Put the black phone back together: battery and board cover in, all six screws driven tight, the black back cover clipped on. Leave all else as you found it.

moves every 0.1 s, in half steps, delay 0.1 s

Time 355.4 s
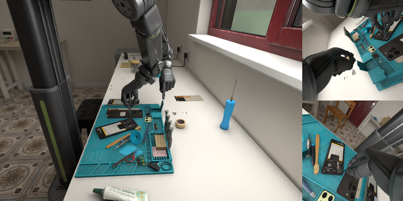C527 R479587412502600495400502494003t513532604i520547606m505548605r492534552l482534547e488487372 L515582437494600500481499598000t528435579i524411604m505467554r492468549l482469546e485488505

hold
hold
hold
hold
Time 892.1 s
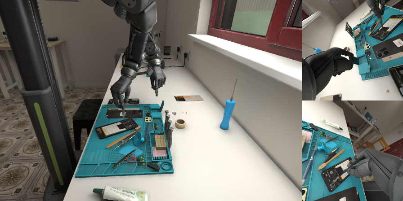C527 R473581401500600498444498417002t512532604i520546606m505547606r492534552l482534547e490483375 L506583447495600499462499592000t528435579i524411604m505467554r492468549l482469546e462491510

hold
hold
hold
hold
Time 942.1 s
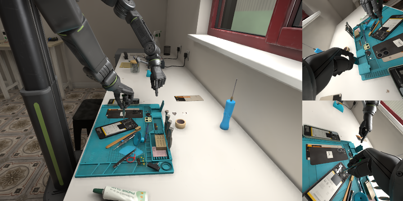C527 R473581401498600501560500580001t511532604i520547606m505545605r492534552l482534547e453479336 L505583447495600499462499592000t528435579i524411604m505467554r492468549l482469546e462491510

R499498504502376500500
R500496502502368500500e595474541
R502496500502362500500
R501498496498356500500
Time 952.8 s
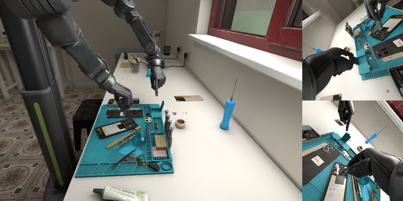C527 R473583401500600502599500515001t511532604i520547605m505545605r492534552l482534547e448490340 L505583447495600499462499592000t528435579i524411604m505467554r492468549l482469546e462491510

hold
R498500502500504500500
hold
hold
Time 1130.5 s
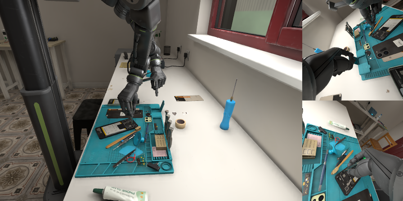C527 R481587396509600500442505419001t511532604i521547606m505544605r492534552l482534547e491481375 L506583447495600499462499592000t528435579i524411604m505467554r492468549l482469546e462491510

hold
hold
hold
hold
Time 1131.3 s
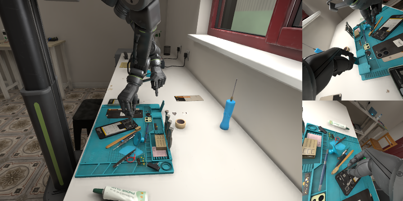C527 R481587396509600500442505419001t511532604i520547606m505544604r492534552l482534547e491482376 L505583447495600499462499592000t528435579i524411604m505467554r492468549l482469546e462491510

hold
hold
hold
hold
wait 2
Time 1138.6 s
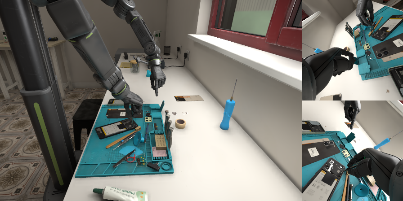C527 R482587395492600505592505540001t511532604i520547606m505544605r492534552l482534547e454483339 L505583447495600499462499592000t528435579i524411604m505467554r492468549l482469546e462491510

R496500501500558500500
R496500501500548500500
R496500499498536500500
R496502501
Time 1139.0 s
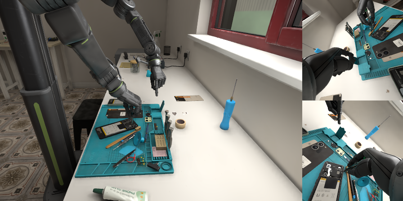C527 R482587395493600507599506512001t511532604i520547606m505545605r492534552l482534547e452486340 L505583447495600499462499592000t528435579i524411604m505467554r492468549l482469546e462491510

R498500502500510500500
hold
hold
hold
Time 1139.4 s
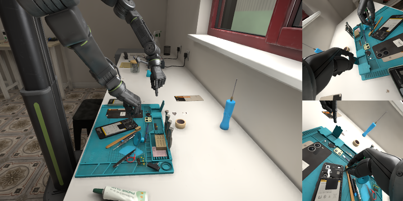C527 R482587395494600507600506508001t511532604i520547606m505545605r492534552l482534547e452487340 L505583447495600499462499592000t528435579i524411604m505467554r492468549l482469546e462491510

hold
hold
hold
hold
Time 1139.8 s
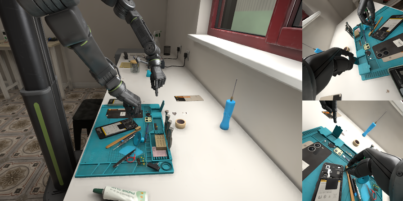C527 R482587395494600507600506508001t511532604i520547606m505545605r492534552l482534547e452487340 L505583447495600499462499592000t528435579i524411604m505467554r492468549l482469546e462491510

hold
R498498502
R498494502
R498490502
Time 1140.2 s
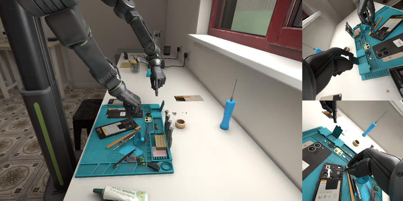C527 R482587395493600507599506508001t511532604i521547606m505545605r492534552l482534547e452487340 L505583447495600499462499592000t528435579i524411604m505467554r492468549l482469546e462491510

R498486502500498498500
R498488502500482498500
R496492501500464500500
R498496502500448500500
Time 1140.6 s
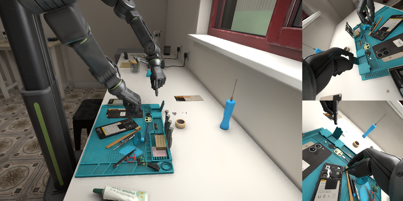C527 R481585395493600507599505516001t511532604i521547606m505545605r492534552l482534547e452485339 L505583447495600499462499592000t528435579i524411604m505467554r492468549l482469546e462491510

R500498500500438500500
R500498500500430500500e521474495
R500498500500424500500
R500498502500414500500
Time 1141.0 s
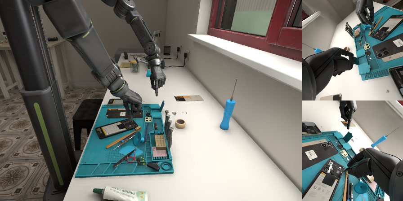C527 R482585395491600504586506550001t511532604i521547606m505545605r492534552l482534547e455481338 L505583447495600499462499592000t528435579i524411604m505467554r492468549l482469546e462491510

R500498502500406500500
R500498502500394500500
R499498504500386500500
R499498504500376500500
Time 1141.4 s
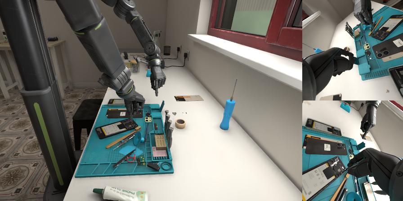C527 R482586396491600499546505588001t511532604i521547606m505545605r492534552l482534547e461478339 L505583447495600499462499592000t528435579i524411604m505467554r492468549l482469546e462491510

R500498502500368500500e581486549
R500498500498360500500
R498498500496356499500
R498498500496352499500
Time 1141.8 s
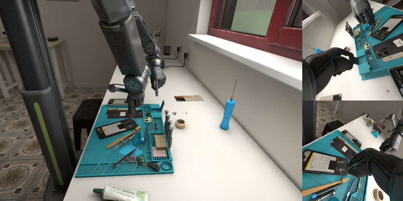C527 R482586396495600493474505596001t511532604i520547606m505545605r492534552l482534547e474476347 L506583447495600499462499592000t528435579i524411604m505467554r492468549l482469546e462491510

R498498502496352499500
R498500502498354500500
R497498504498358500500e549514573
R498498502498364500500
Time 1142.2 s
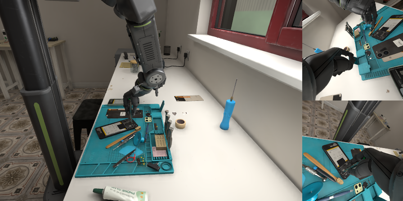C527 R482586396502600492412506547001t511532604i520547606m505545605r492534552l482534547e484477358 L506583447495600499462499592000t528435579i524411604m505467554r492468549l482469546e462491510

R497498504498372500500e529520559
R497500504498380500500
R495500503498390500500e512522540
R495500503498400498500
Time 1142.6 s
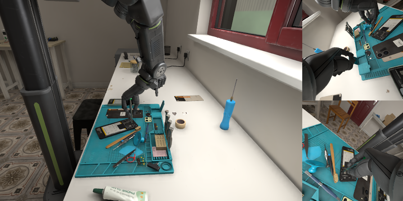C527 R482586395507600494402506481001t511532604i520547606m505545605r492534552l482534547e488480367 L505583447495600499462499592000t528435579i524411604m505467554r492468549l482469546e462491510

R495500503500408498500
R495500503500418498500
R497498504500426500500
R497498504500434500500
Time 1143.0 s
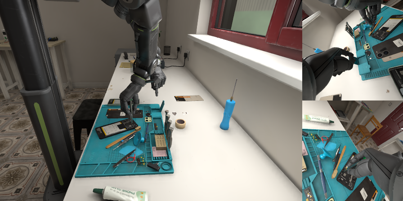C527 R481586396510600499422507437001t511532604i520547606m505545605r492534552l482534547e490481371 L506583447495600499462499592000t528435579i524411604m505467554r492468549l482469546e462491510

R498498502500442500500
R496498501500460498500
hold
R496500499498492500500
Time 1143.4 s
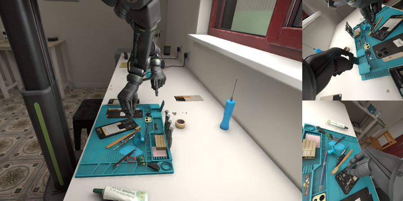C527 R481586396510599502441507419001t511532604i520547606m505545605r492534552l482534547e491481374 L506583447495600499462499592000t528435579i524411604m505467554r492468549l482469546e462491510

R498500502
hold
hold
R498498502
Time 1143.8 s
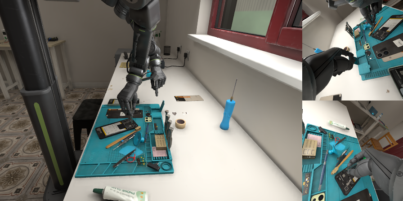C527 R481586396510600501442506419001t511532604i520547606m505545605r492534552l482534547e491481374 L505583447495600499462499592000t528435579i524411604m505467554r492468549l482469546e462491510

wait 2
R498500502
R500504502
R500508502
R500508502
hold
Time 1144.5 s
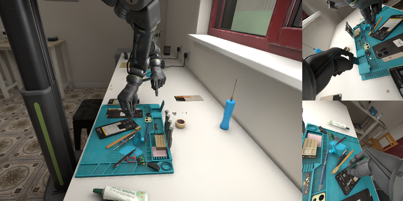C527 R482587396510600501442506419001t511532604i520547606m505545605r492534552l482534547e491482375 L506583447495600499462499592000t528435579i524411604m505467554r492468549l482469546e462491510

hold
hold
hold
hold
hold
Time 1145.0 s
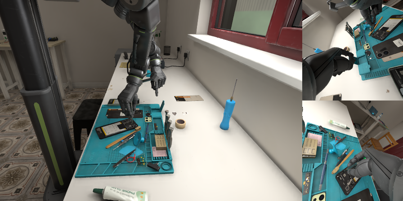C527 R482587396510600501442506419001t511532604i520547606m505544605r492534552l482534547e491482375 L505583447495600499462499592000t528435579i524411604m505467554r492468549l482469546e462491510

hold
hold
hold
hold
hold
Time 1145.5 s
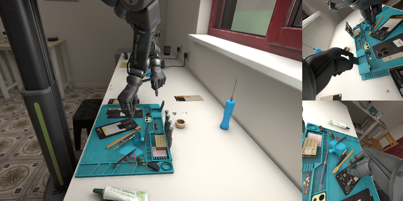C527 R482587396510600501442506419001t511532604i520547606m505544605r492534552l482534547e491482375 L505583447495600499462499592000t528435579i524411604m505467554r492468549l482469546e462491510

R498498502
R498494502
R496494501
R496494501
hold
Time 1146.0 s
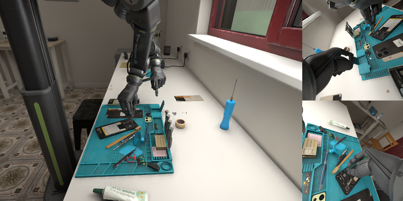C527 R481587396510600501442506419001t511532604i520547606m505544605r492534552l482534547e491482375 L506583447495600499462499592000t528435579i524411604m505467554r492468549l482469546e462491510

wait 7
R498500500
R500502500
R498504500
R498504502
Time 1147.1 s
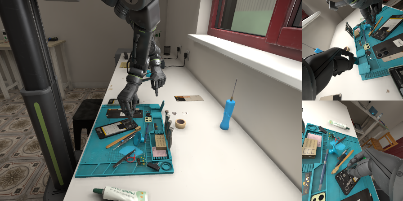C527 R481587396510600501442506419001t511532604i520547606m505544605r492534552l482534547e491482375 L506583447495600499462499592000t528435579i524411604m505467554r492468549l482469546e462491510

hold
hold
hold
hold
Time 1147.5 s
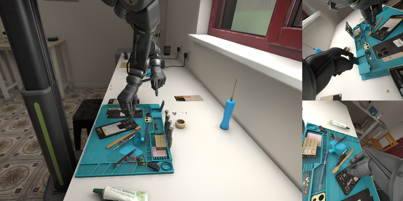C527 R481587396510600501442506419001t511532604i520547606m505544605r492534552l482534547e491482375 L505583447495600499462499592000t528435579i524411604m505467554r492468549l482469546e462491510

hold
hold
hold
hold
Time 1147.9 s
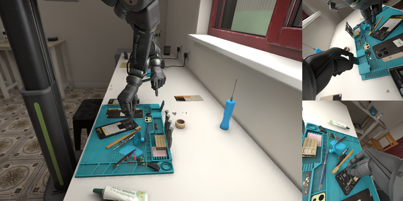C527 R481587396510600501442506419001t511532604i520547606m505544605r492534552l482534547e491482375 L505583447495600499462499592000t528435579i524411604m505467554r492468549l482469546e462491510

hold
R498502502
hold
hold
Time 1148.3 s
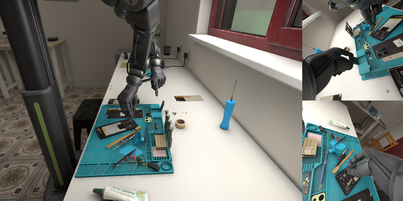C527 R481587396510600501442506419001t511532604i520547606m505544604r492534552l482534547e491482375 L505583447495600499462499592000t528435579i524411604m505467554r492468549l482469546e462491510

R498502502500506498500
R498502502500516498500
R498502500500530500500
R498502500500544500500
